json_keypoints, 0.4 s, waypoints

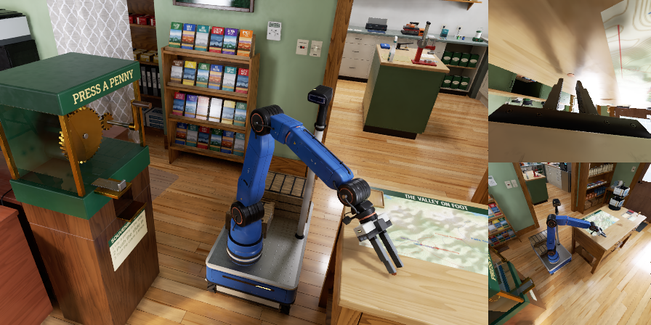R 746 557 29, 48 62 -62, -79 61 0, 32. Camera 1627 256 852, -83 -22 -51, -29 96 5
{"arm": {"points": [688.6, 482.3, 103.5, 766.7, 541.3, 29.2, 725.1, 573.3, 29.5]}}

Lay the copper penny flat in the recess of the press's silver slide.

{"arm": {"points": [689.4, 483.4, 89.5, 767.6, 542.5, 15.4, 726.0, 574.5, 15.7]}}
